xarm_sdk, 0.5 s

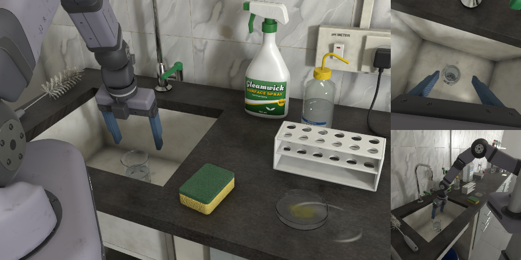R 286 492 805, 12 23 -97, 81 -58 -4, 103. Camera 172 -354 1346, 26 81 -53, 94 -34 -6
arm.set_servo_cartesian([285.5, 492.3, 804.6, -177.5, -14.9, 53.9])
arm.set_gripper_position(682)

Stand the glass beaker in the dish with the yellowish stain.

arm.set_servo_cartesian([261.4, 495.6, 784.7, -179.7, -14.0, 53.0])
